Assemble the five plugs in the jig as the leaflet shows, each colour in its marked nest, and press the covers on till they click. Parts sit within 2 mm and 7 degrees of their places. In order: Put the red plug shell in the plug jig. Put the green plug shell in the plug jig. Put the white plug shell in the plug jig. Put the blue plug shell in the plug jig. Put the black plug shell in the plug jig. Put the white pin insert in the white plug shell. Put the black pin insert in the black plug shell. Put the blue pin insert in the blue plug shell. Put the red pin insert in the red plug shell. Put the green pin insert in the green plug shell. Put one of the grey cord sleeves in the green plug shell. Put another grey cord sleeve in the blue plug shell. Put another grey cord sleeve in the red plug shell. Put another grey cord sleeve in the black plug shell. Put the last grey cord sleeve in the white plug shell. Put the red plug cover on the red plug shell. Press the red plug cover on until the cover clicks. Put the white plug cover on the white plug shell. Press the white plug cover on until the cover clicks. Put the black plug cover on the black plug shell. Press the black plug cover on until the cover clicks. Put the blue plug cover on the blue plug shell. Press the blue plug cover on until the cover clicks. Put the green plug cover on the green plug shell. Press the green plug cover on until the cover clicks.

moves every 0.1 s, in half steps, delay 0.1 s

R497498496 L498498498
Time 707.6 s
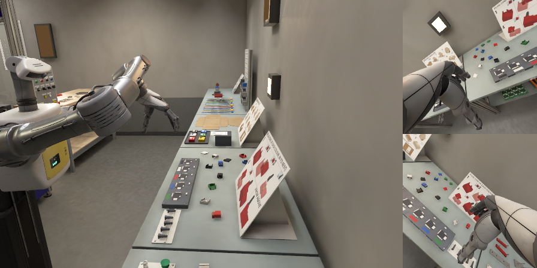C517 R457572503500600500600500509104t509490633i525612635m507613635r489613631e437534414 L431585632500600500400500491104t509510633i525388635m506387635r489387631e337586652

R497494496 L498494498
R498484498e502488502 L497484496e502486500
R498472498e502474502 L497470496e502472500
R497462496e502464502 L497458496e502460500
R497452496e500458502 L497450496e502452502
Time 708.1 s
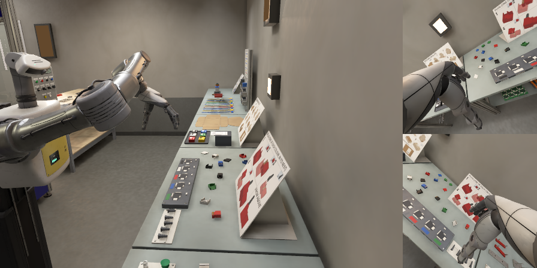C517 R457567503500600500600500509104t509490633i525612635m507613635r489613631e437528414 L431579632500600500400500491104t509510633i525388635m506387635r489387631e338580652

R497444496e498454502 L498444498e504448501
R498452498e500460502 L498452498e504454501
R498458498e502464502 L498458498e502460500
R498460498e502462502 L498458498e502460500
R497460496e502460502 L497458496e502458500
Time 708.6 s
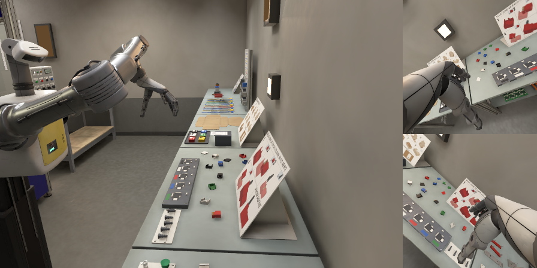C517 R457554503500600500600500509104t509490633i525612635m507613635r489613631e437516415 L431567632500600500400500491104t509510633i525388635m506387635r489387631e338568653

R497456496e500458502 L497454496e502456500
R497456496e500460502 L497456496e502456500
R497458496e502464502 L497458496e502460500
R498458498e502462502 L498456498e502458500
R498458498e500460502 L498456498e502456500
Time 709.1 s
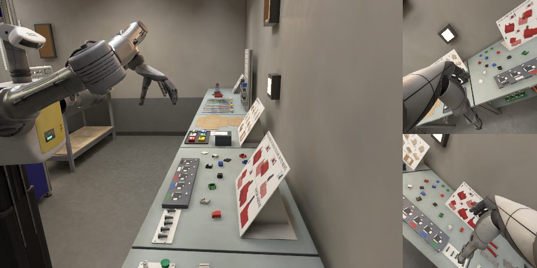C517 R457542503500600500600500509104t509490633i525612635m507613635r489613631e437505415 L431555632500600500400500491104t509510633i525388635m506387635r489387631e338556653

R497460496e500462502 L495458497e502460500
R497462496e502466502 L495462497e502464500
R497472496e504470501 L497472496e500470498
R497486496 L497486496
hold
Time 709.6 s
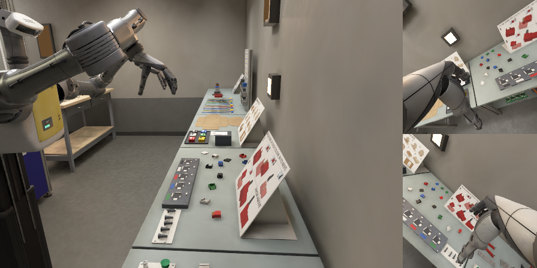C517 R457534503500600500600500509104t509490633i525612635m507613635r489613631e437496414 L431547632500600500400500491104t509510633i525388635m506387635r489387631e337548652

hold
R498496498
L498496498
hold
B502503497
B508511489
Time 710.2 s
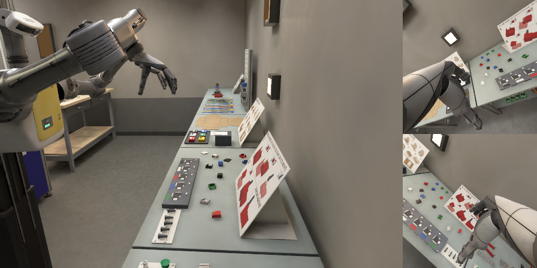C517 R457534503500600500600500509104t509490633i525612635m507613635r489613631e437496415 L431547632500600500400500491104t509510633i525388635m506387635r489387631e338548653

B515520480
B521529472
B527537464
B532543457
B535547452
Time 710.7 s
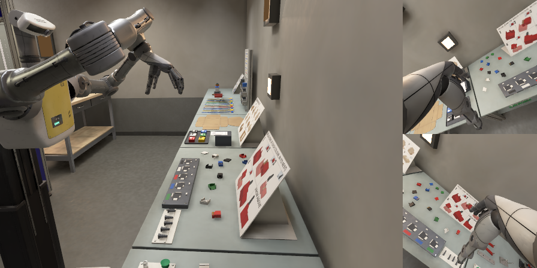C517 R467534505500600500600500499104t509490633i525612635m507613635r489613631e438496420 L454547636500600500400500501104t509510633i525388635m506387635r489387631e368548668

B538550449
B539551448
B539550449
B537548451
B533544456
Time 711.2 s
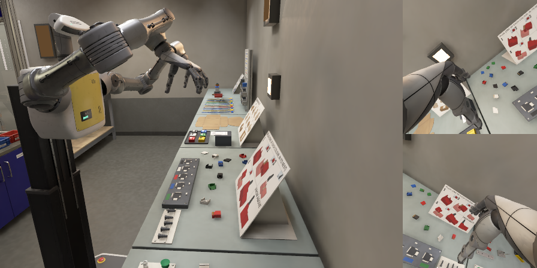C517 R486534505500600500598500480104t509490633i525612635m507613635r489613631e441496426 L499547636500600500402500520104t509510633i525388635m506387635r489387631e420548684

B528538462
B522530469
B516522478
B509513487
hold
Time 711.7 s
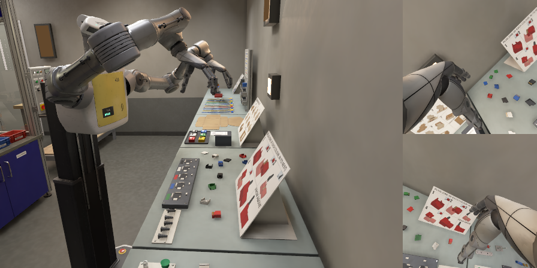C517 R497534503500600500595500468104t509490633i525612635m507613635r489613631e442496430 L526547632499600500405500532104t509510633i525388635m506387635r489387631e449548688

hold
hold
hold
hold
hold
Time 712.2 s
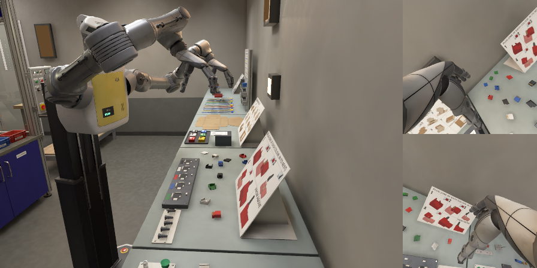C517 R497534503500600500595500468104t509490633i525612635m507613635r489613631e443496430 L526547631500600500405500532104t509510633i525388635m506387635r489387631e449548688

hold
hold
R493498497 L493496497
Li499500500m500504500
Li497500500m499525496r499517501
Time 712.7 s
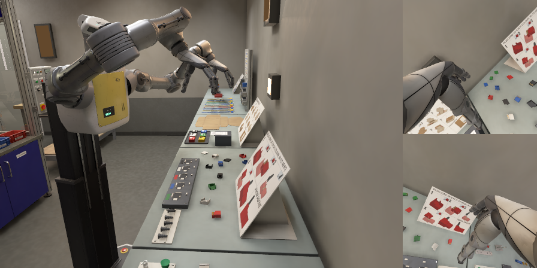C517 R497534503500600500595500468104t509490633i525612635m507613635r489613631e443496430 L526547632500600500405500532104t509510633i525388635m506388635r489387631e449548688

Li494500500m499554477r499546491
Li493500500m500556458r500566460
Lm501535454r501550443
Lm501513472r502521452
hold
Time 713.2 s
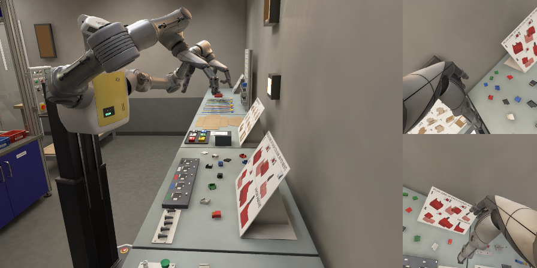C517 R497534503500600500595500468104t509490633i525612635m507613635r489613631e443496430 L526547632500600500405500532074t509510633i517389635m506451589r488457584e449548688

Lm500502494
Lt500497501i499501501
L502510498500498500500t501494501i499505501
L508528499500494500500t501491501i499508501m500500499
L516554497500486500500t502490500i500509500
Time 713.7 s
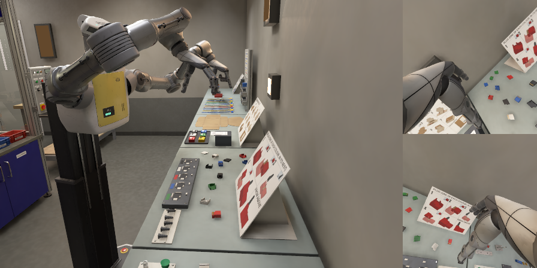C517 R497534503500600500595500468104t509490633i525612635m507613635r489613631e443496430 L527549632500600500405500531066t509506634i516393635m506453581r490456572e449550688

L524580496500478498500t501491500i500510500
L532598495500474498500t501491500i500510500
L534608494500472498500t501491500i500510500
L536612494501470496500t501490500i500511500
L536612494501470496500t501491500i500510500
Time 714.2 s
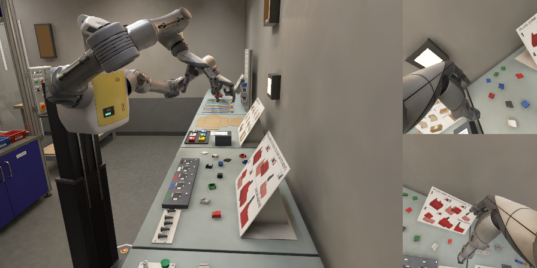C517 R497534503500600500595500468104t509490633i525612635m507613635r489613631e443496430 L536574631500600499400500509044t512491634i516409636m506453581r490456572e448562685

L536612494501470496500t501491500i500510500
L536610494501470496500t501491500i500505500
L536612494502470498500t499501500i500503500
L535612492502470498500t501488498i502517497m500500498r500500498
L537612492501470496500t500501500i500502500m500499500r500500499
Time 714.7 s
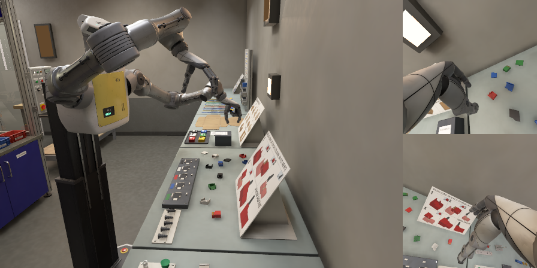C517 R497534503500600500595500468104t509490633i525612635m507613635r489613631e443496430 L546605630501600500402501481029t513481634i516419636m506453580r490456572e451581674

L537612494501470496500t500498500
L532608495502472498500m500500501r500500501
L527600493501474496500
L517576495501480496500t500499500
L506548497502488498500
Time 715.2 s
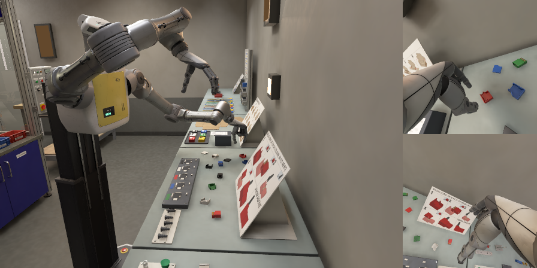C517 R497534503500600500595500468104t509490633i525612635m507613635r489613631e443496430 L556635628502600501410502456025t514478634i516421636m507453580r490456571e454596659

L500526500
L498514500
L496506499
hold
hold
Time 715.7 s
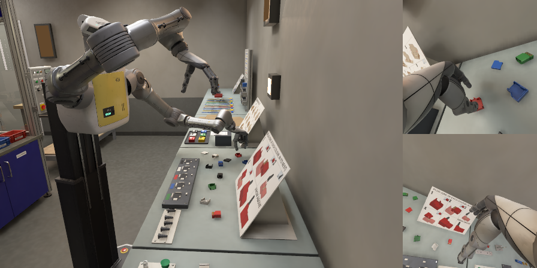C517 R497534503500600500595500468104t509490633i525612635m507613635r489613631e443496430 L556641628503600502412503453024t514478634i516421636m507453580r490456571e453598657

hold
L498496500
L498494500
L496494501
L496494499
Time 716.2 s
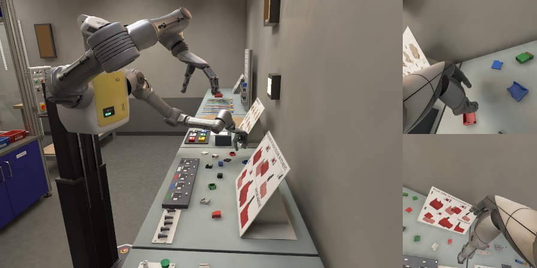C517 R497534503500600500595500468104t509490633i525612635m507613635r489613631e443496430 L556640629503600502412503453024t514478634i516421636m507453580r490456571e453598658

hold
hold
L492482503500504500500
L480470511500510500500
L449476533500518500500e455476558
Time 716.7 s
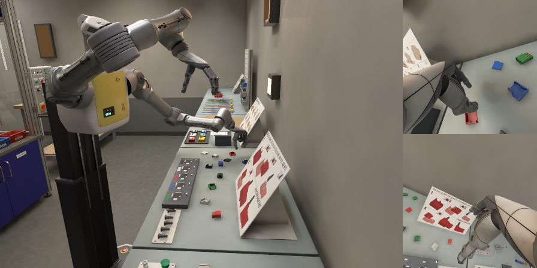C517 R498534503500600500595500468104t509490633i525612635m507613635r489613631e443496430 L555637630503600502410503456024t514478634i516421636m507453580r490456571e452596661

L423492549500524500500e426470577
L432508544500522500500e431476558
L458518527498514500500e456488530
L481520509
L496514499500502500500
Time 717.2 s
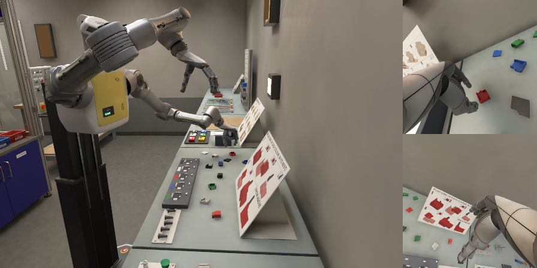C517 R497534503500600500595500468104t509490633i525612635m507613635r489613631e443496430 L541639639503600501405503470024t514478634i516421636m507453580r490456571e437592673

L498506498
hold
hold
hold
hold
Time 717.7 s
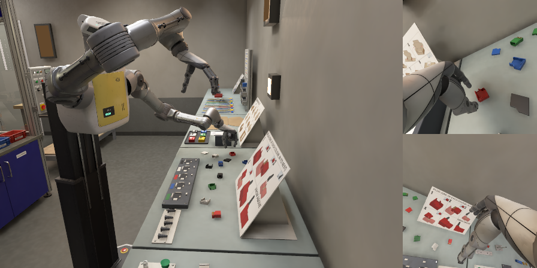C517 R497534503500600500595500468104t509490633i525612635m507613635r489613631e443496430 L541641639503600501404503471024t514478634i516421636m507453580r490456571e436592673

hold
hold
hold
L498498498
hold
hold
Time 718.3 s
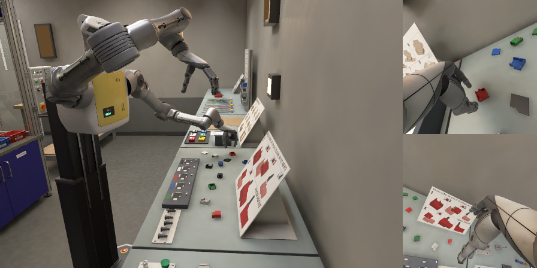C517 R497534503500600500595500468104t509490633i525612635m507613635r489613631e443496430 L541641639503600501404503471024t514478634i516421636m507453580r490456571e436592673

hold
L504508487
L510520476
L512534476
L511542480
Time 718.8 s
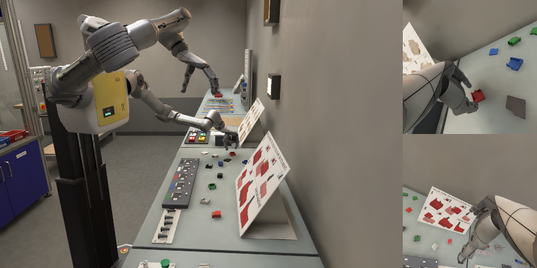C517 R497534503500600500595500468104t509490633i525612635m507613635r489613631e443496430 L544645635503600501404503471024t514478634i516421636m507453580r490456571e439595669

L504532487
L499516494
L496504501
L496500501
L498498498
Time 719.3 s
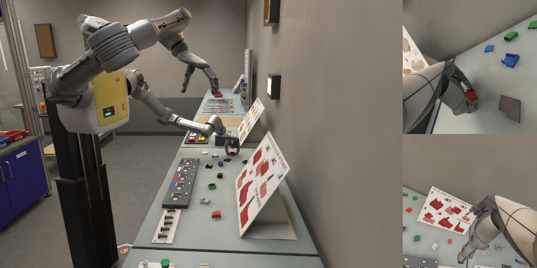C517 R497534503500600500595500468104t509490633i525612635m507613635r489613631e443496430 L544651634503600501404503471024t514478634i516421636m507453580r490456571e439598667

Lt501498500i500503500
Lt501495500i500506500
Lt501495500i500506500
Lt501495500i500506500
Lt501496500i500506500
Lt501496500i500507500
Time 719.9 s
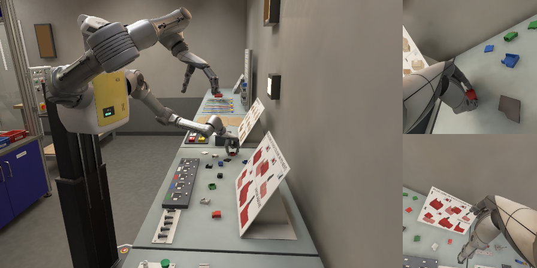C517 R497534503500600500595500468104t509490633i525612635m507613635r489613631e443496430 L544651634503600501404503471016t515472634i517428636m507453580r490456571e439598666

Lt500498500i500504499
Lt501492498i501509497m500500498r500500498
Lt501486496i502513495m500500496r500500497
Lt501485496i502514496r500500497
Lt501484496i502514496m500500497r500500497
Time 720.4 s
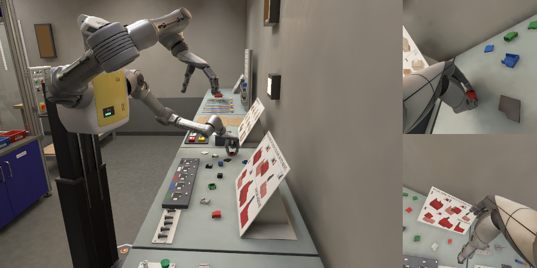C517 R497534503500600500595500468104t509490633i525612635m507613635r489613631e443496430 L544651634503600501404503471013t515471634i517431635m507453577r490456569e439598666

Lt501485496m500500497r500500497
Lt501485496m500500497r500500497
Lt501485496m500500497r500500497
Lt501485496m500500497r500499497
L498494498t501485496m500500497r500499497
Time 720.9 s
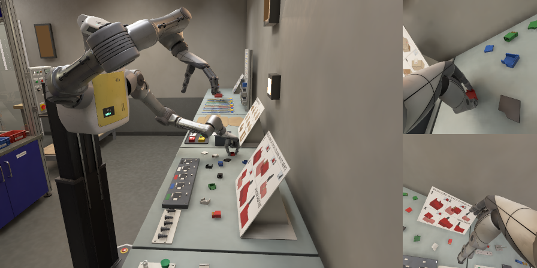C517 R497534503500600500595500468104t509490633i525612635m507613635r489613631e443496430 L544651634503600501404503471013t515471634i517430635m507453573r490456565e439598666

L498474498t501485496i502515496m500500497r500499497
L495450497t501485496m500500497
L485438484502502500500t501485496m500499498r499499498e511476518
L470438466502506502500t501485496m500499498e509478517
L447458438502510502500t501485496m500499499r500498499
